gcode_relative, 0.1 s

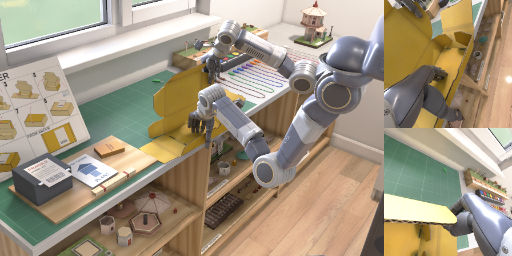R 656 -85 907, -8 1 -100, 89 -45 -7, 0, tips 14 38 124, 20 52 126, 4 50 124, -13 47 122, -28 49 109. L 536 87 779, -2 3 -100, -76 65 4, 95, tips 15 6 124, 21 -104 124, 4 -104 125, -13 -104 122, -28 -102 103. Base. Camera -199 1167 1572, 51 -70 -50, -78 -62 6

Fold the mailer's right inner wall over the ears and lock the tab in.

T2 G91 G1 X0.0 Y0.0 Z0.0 A0.0 B0.0 C0.0 S96.0
